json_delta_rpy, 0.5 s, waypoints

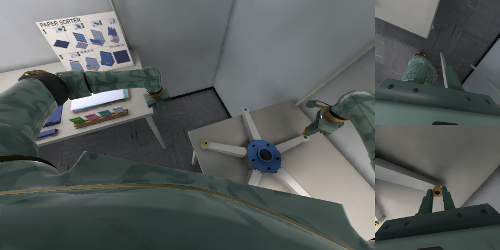R 468 -505 75, -3 -8 -100, 93 -37 0, 23. L 461 221 68, 0 -1 -100, 63 -78 1, 42. Base. Camera 115 12 616, 45 9 -89, 19 -98 0

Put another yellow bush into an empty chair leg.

{"right": {"position": {"x": -7.7, "y": -17.7, "z": -7.5}, "rotation": {"roll": -5.5, "pitch": 2.5, "yaw": -0.1}, "grip": 0.00}, "left": {"position": {"x": -0.1, "y": -0.1, "z": 0.1}, "rotation": {"roll": 0.0, "pitch": -0.1, "yaw": 0.0}}, "base": {"forward": 0.2, "left": 0.0, "turn_left": 0.0}}
